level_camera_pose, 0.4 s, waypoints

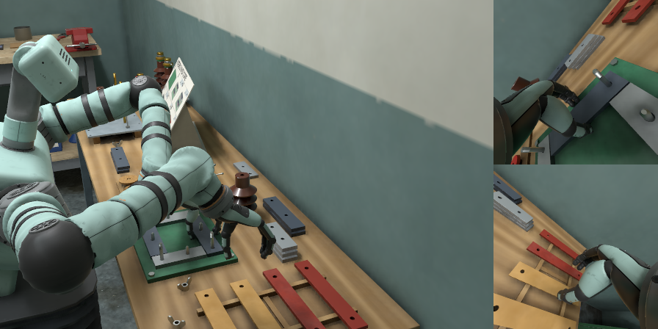R -11 548 844, -1 100 0, 99 1 15, 53, tips 13 7 105, 18 73 105, 3 72 105. L -115 668 1118, 0 100 3, -92 2 -38, 46, tips 12 -10 105, 18 -69 106, 4 -69 105. Base. Camera 1493, -1 40 92, 100 2 0
R497637461499600500599501515053t500500500i500500500m500500500 L471667530500600503408502462046t500500500i500500500m500500500 B500500500

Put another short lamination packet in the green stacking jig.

R505641483500600500597500522054t500499500 L471655530500600503408502462054t500504500i500496500m500497500
